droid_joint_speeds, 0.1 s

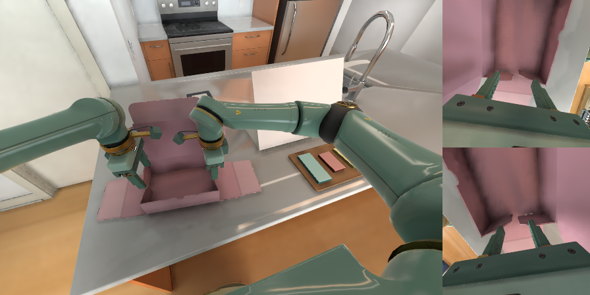R joints 77 29 -82 103 -143 113 132, 438 -102 79, 2 0 -100, 99 -11 2, 51. L joints 86 30 -88 98 116 -101 -4, 464 100 106, 0 -9 -100, -98 22 -2, 66. Torso joints 388. Base. Camera 122 -25 521, 65 -22 -73, -32 -95 0

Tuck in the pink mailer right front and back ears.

[0.00, 0.00, 0.00, 0.00, 0.00, 0.00, 0.00, 0.52, -0.06, 0.33, 0.14, 0.05, 0.07, -0.38, -1.38, 0.76, 0.000, 0.000, 0.000, 0.00]
